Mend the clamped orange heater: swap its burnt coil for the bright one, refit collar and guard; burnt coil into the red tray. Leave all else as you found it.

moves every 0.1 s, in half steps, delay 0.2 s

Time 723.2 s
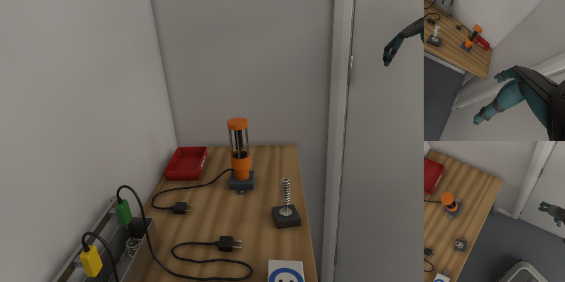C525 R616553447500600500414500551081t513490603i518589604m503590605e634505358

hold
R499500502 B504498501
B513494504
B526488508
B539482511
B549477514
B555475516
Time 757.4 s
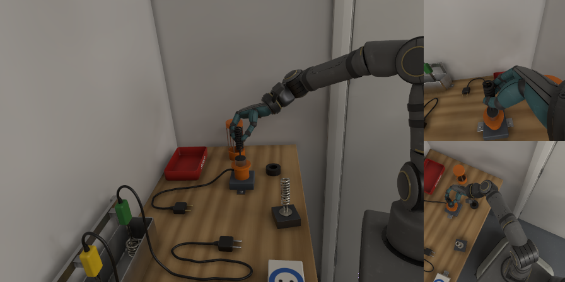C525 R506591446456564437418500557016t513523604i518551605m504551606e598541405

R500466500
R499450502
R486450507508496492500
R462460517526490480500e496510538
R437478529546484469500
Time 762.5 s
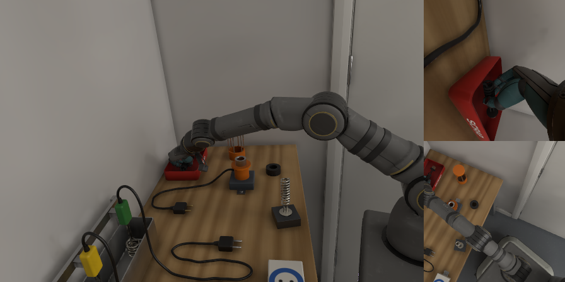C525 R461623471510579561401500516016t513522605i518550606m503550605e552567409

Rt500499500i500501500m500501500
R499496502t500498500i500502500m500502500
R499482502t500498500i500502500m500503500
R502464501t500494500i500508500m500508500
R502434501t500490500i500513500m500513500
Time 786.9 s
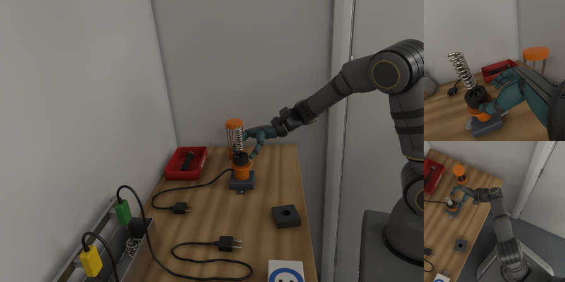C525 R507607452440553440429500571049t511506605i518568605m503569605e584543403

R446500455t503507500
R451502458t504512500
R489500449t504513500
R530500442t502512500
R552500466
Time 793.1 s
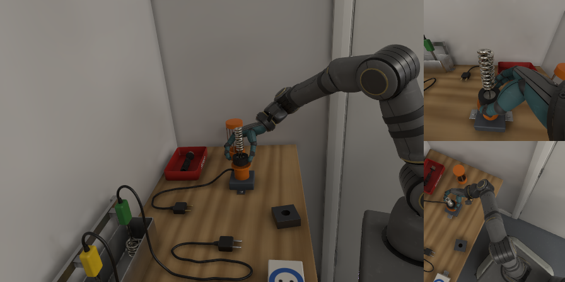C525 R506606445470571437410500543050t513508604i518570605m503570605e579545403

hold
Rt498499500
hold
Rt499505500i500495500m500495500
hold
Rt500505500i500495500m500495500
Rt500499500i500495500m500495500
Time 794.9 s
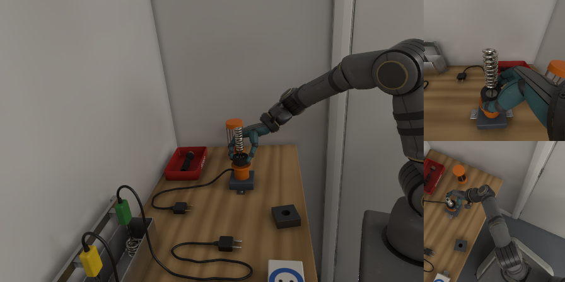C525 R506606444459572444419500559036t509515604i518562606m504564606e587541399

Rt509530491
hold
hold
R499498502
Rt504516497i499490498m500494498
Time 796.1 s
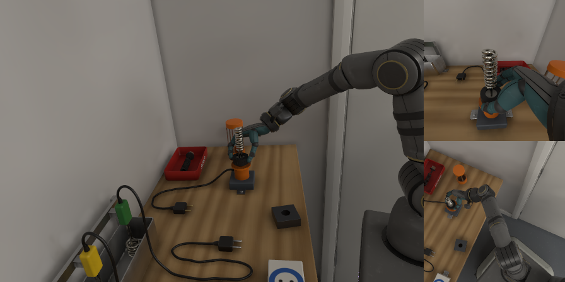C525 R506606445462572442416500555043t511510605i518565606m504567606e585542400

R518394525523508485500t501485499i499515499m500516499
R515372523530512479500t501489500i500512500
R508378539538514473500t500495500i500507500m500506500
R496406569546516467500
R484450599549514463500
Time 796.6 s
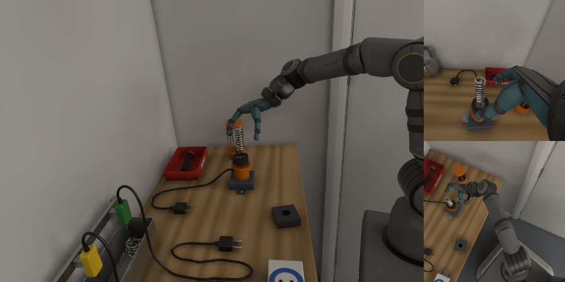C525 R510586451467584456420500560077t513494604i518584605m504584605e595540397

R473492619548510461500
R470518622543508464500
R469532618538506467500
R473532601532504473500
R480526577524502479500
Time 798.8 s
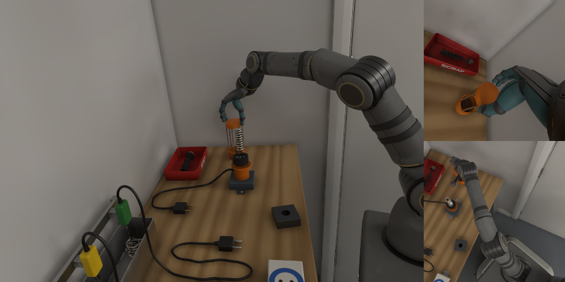C525 R504595485500600500425500566055t513507604i518574605m504574605e570550406

Ri500495500m500501500
Ri500495500
Rt500502500i500499500m500499500
Rt501518499i500492499m500493499
Rt502534494i499482497m500488498
R500492500t504542488i499474494m500486497
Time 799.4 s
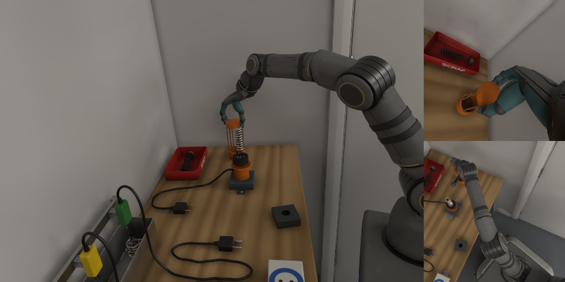C525 R504596486500600500425500567053t512505604i518569605m504571605e570550406

R500478500
R500452500t504541487i499472492m500484496
R500426500
R499396502
R499372502
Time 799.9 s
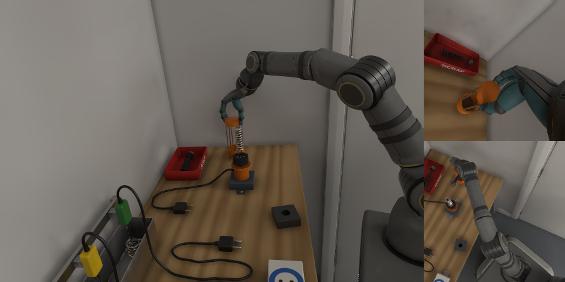C525 R504592486500600500425500567047t513509605i517569605m503569605e570550406

R502362494500498500500
R501364482500496500500
R501376463500490500500
R503390433500484500500
R505406404500476500500
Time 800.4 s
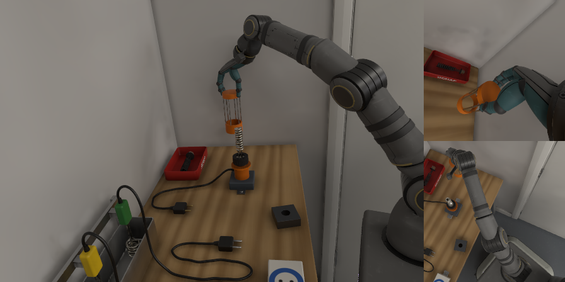C525 R504565484500600500425500566047t513509605i516568605m503569605e568555415

R504422381500474500500
R504438375500474500500
R504458377500482500500t502541487
R505478386500488500500
R505502396
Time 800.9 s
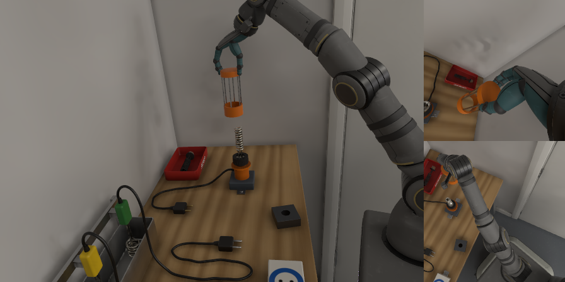C525 R505548463500600500415499553047t513509605i516568605m503569605e573548406

R504524414498498499500
R502558445
R501586473
R500604492
R501604498
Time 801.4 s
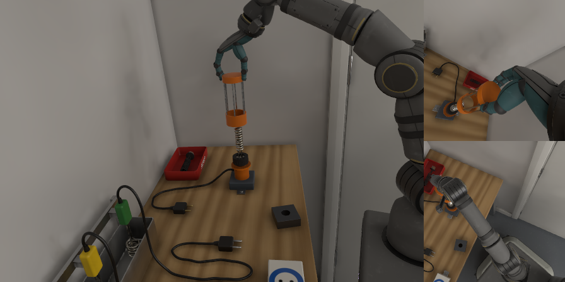C525 R506552445500600500413500550047t511509605i516568605m503569605e588541394

R500588500
R500564500
R499536502
hold
hold
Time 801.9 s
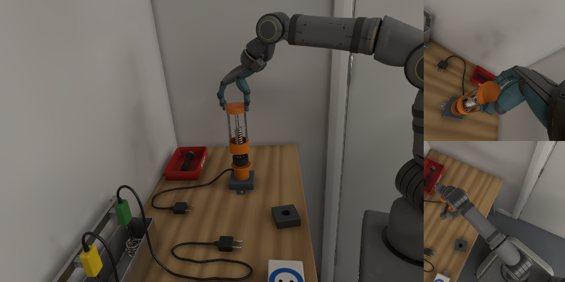C525 R506570444500600500413500550047t511509605i516568605m503569605e596540394

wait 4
R500500500
R502504499
R502508499
R502512499
R500514500
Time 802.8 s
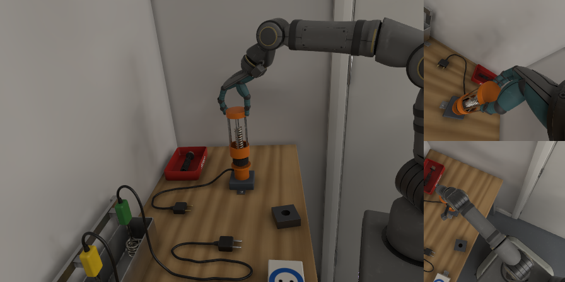C525 R506572444500600500413500550047t511509605i516568605m503569605e596539394

R499514502
R499514502
R499514502
R499514502
R499512502
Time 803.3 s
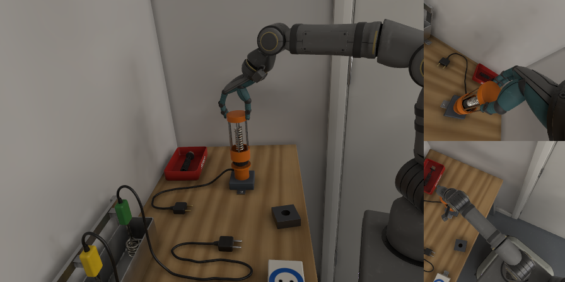C525 R506575444500600500413500550047t511509605i516568605m503569605e597539394

R499512502
R499514502
R499514502
R499514502
R499512502
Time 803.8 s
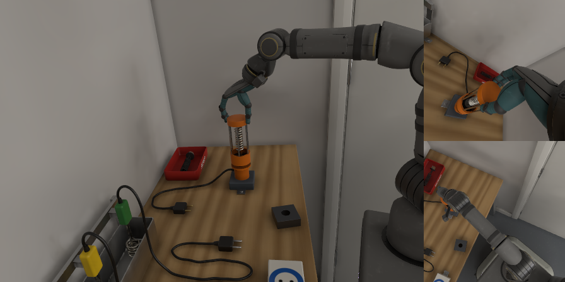C525 R506578444500600500413500550047t511509605i516568605m503569605e597539394

R499514502
R499514502
R500518500
R499522502
R499526502
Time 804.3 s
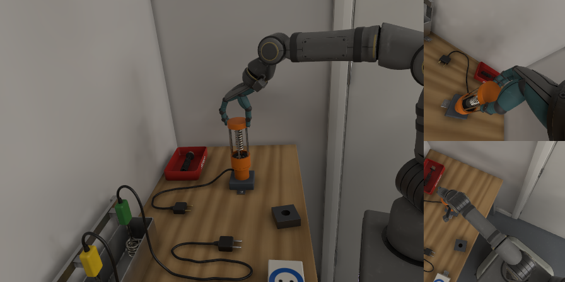C525 R506579444499600500413499550047t511509605i516568605m503569605e597539394

R499528502
Rt505541487i500473494m501485497
R497500503500500500500
R498500501
hold
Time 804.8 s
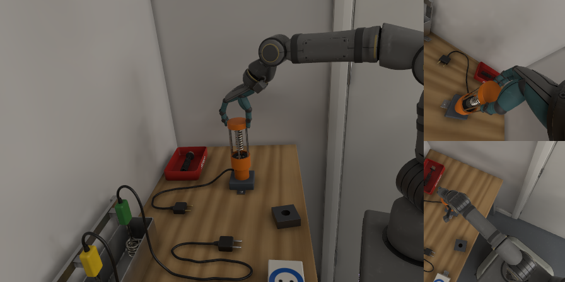C525 R506580444499600500413499550047t511509604i517568605m503569605e598539394

hold
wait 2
R500500500499500498500
R500498500
hold
hold
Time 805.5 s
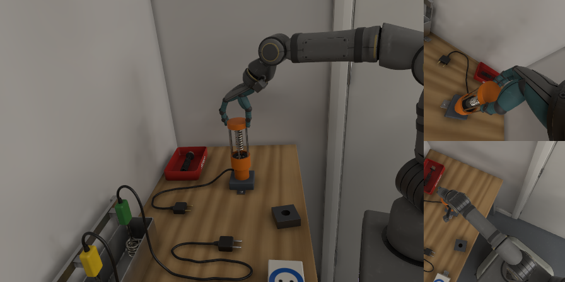C525 R506580444499600500413499550047t511509604i517568605m502569605e597539394

hold
R500500500t502522497i500486498m501492499
R500502500t500499500i500499500m500499500
R500504500i500501500m500501500
Rt500499500i500501500m500501500
Rt500499500i500502500m500502500
Rt500498500i500502500m500502500
R499502502t501492499i500508500m500508500
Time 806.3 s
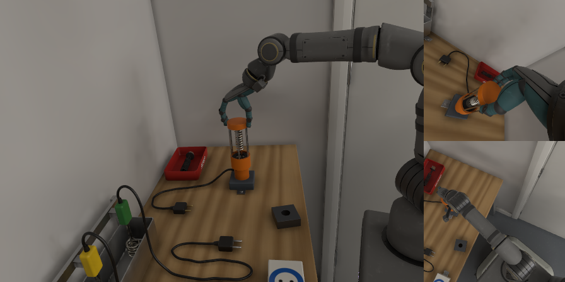C525 R506580444500600500413500550053t511506604i517571605m502572605e597539394

R499498502t501489500i500513500m501513500
R499486502i501511500
R502468501t501495500i501504500m501505500
R509444496t501499500m501500500
R521428489m500499500
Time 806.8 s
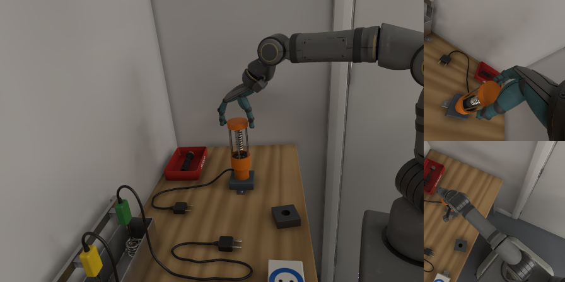C525 R506579444500600500413500550077t512495604i517585605m503584605e597539394

R556434469
R585452452t500501500
R604470443
R602482444
R580490455
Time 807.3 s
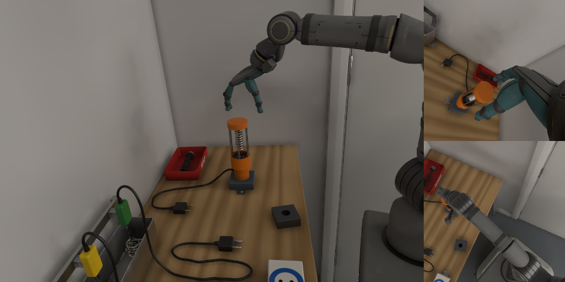C525 R515567438499600500413499550076t513495604i518583606m503584605e611540394

R556494467
R531498483
hold
R504500499
R500500500
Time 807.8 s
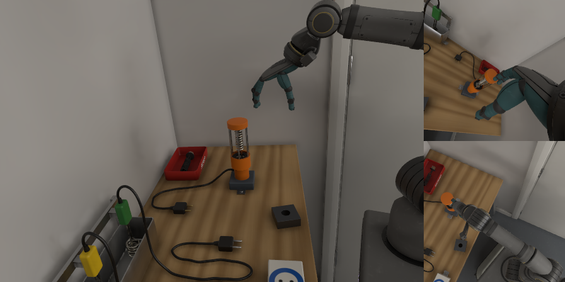C525 R529565430499600500413499550075t513496604i518583606m503584605e624543394

hold
hold
hold
hold
hold
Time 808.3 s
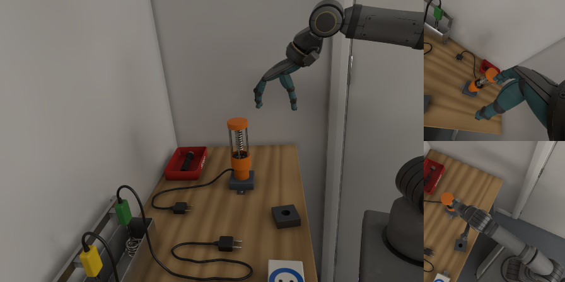C525 R530565430500600500413500550075t513496604i518583606m503584605e624543394

hold
hold
hold
hold
hold
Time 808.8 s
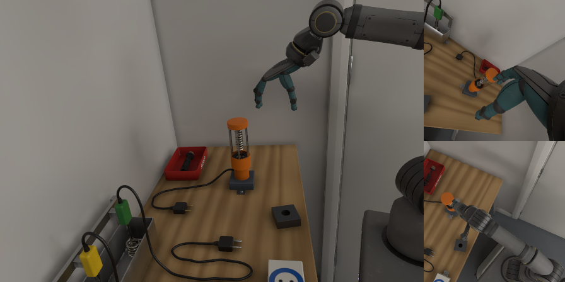C525 R530565430500600500413500550075t513496604i518583606m503584605e624543394

done
